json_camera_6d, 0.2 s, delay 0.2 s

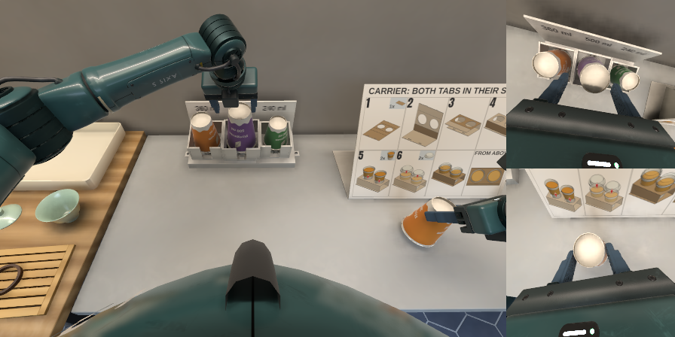R 409 96 505, -14 18 97, 97 -18 17, 54. L -44 -152 583, 2 25 97, 100 -2 -2, 79. Base. Head 0 49. Camera 554, 0 -66 -75
{"right": {"position": [0.409, 0.096, 0.505], "rotation": [-0.205, -0.967, 0.149, 0.968, -0.178, 0.175], "gripper": 0.054}, "left": {"position": [-0.044, -0.152, 0.583], "rotation": [-0.010, -0.969, 0.249, 1.000, -0.016, -0.021], "gripper": 0.079}, "base": [0.000, 0.000, 0.000], "head": [-0.001, 0.849]}

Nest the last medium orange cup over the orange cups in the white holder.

{"right": {"position": [0.369, 0.038, 0.463], "rotation": [-0.210, -0.970, 0.125, 0.967, -0.187, 0.172], "gripper": 0.053}, "left": {"position": [-0.119, -0.127, 0.521], "rotation": [-0.008, -0.955, 0.298, 1.000, -0.013, -0.015], "gripper": 0.079}, "base": [0.000, 0.000, 0.000], "head": [-0.002, 0.848]}
